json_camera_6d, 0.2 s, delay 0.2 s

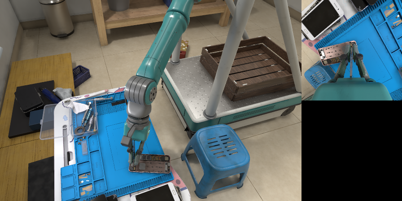R -53 187 683, -11 92 38, -97 -18 16, 6. Camera 673, 1 -69 -72
{"arm": {"position": [-0.053, 0.187, 0.683], "rotation": [-0.219, 0.346, -0.912, -0.970, -0.183, 0.163], "gripper": 0.006}}

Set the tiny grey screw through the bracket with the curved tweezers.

{"arm": {"position": [-0.051, 0.185, 0.687], "rotation": [-0.219, 0.347, -0.912, -0.970, -0.182, 0.164], "gripper": 0.004}}
